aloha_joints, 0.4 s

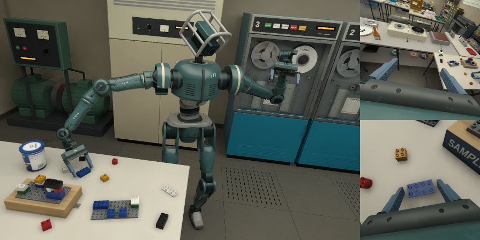R joints 42 84 -101 50 0 59 -125, 302 -632 21, 45 42 -78, 69 -72 1, 84. L joints 3 68 63 129 -74 90 10, 330 356 513, 80 -42 -43, -45 -89 3, 110. Torso joints 453. Base. Camera 1333 -388 818, -87 20 -44, 19 98 7
[0.047, 1.192, 1.092, 2.249, -1.291, 1.563, 0.176, 1.00, 0.728, 1.460, -1.761, 0.866, -0.008, 1.036, -2.185, 0.76, 0.453, 0.000, 0.000, 0.000]

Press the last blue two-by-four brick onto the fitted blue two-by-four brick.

[0.047, 1.192, 1.092, 2.249, -1.291, 1.564, 0.176, 1.00, 0.729, 1.457, -1.761, 0.859, -0.011, 1.043, -2.187, 0.38, 0.453, 0.000, 0.000, 0.000]
